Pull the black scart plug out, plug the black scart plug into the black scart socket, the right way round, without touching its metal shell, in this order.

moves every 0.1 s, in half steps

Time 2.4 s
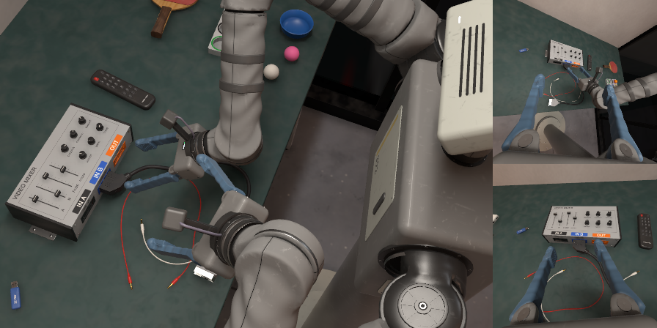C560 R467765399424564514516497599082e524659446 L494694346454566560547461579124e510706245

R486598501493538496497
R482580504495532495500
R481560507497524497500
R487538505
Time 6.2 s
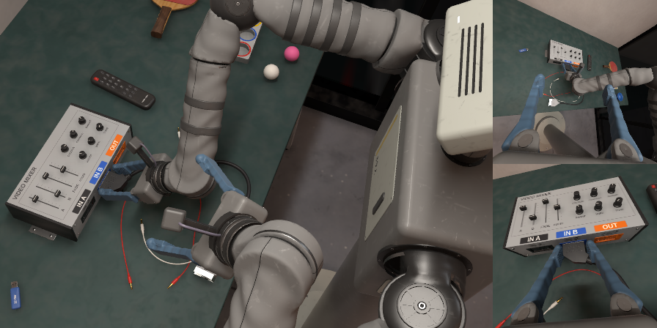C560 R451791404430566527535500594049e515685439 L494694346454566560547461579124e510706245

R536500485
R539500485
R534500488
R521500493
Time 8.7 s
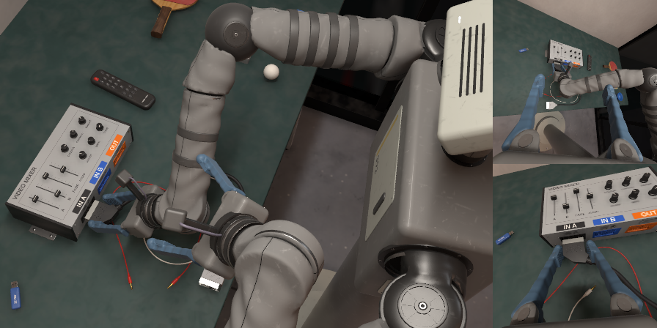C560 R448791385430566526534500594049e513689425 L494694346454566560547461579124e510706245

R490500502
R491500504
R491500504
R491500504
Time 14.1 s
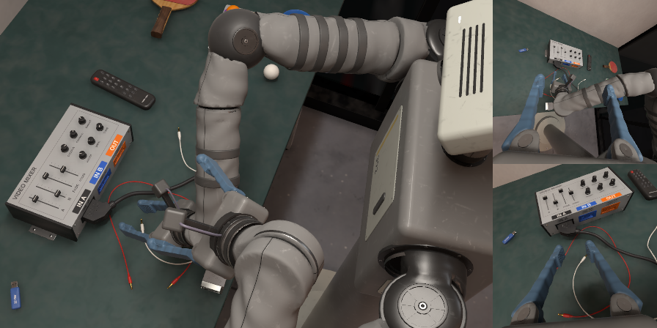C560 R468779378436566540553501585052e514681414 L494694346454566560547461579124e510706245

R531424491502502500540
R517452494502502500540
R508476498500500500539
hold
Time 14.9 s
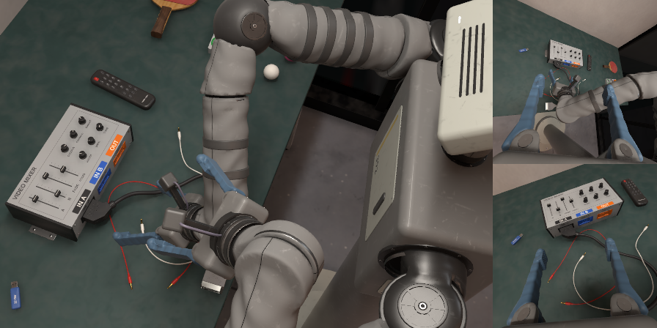C560 R471771377436566540554500584124e516673414 L494694346454566560547461579124e510706245

hold
hold
hold
hold
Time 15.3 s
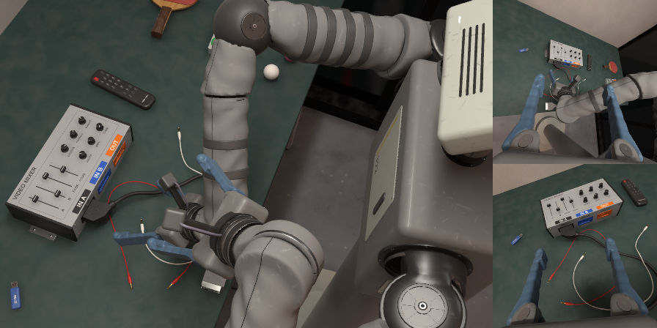C560 R471771377436566540554500584124e516673414 L494694346454566560547461579124e510706245

hold
hold
hold
hold
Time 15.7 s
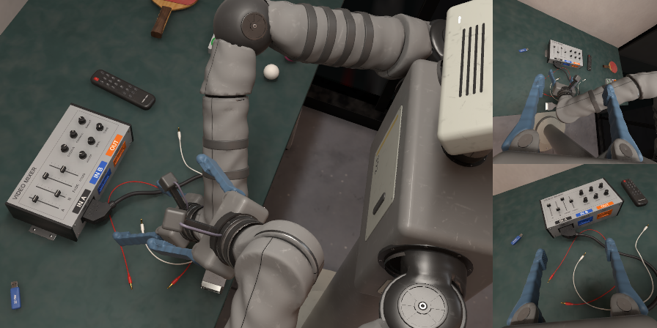C560 R471771377436566540554500584124e516673414 L494694346454566560547461579124e510706245

done
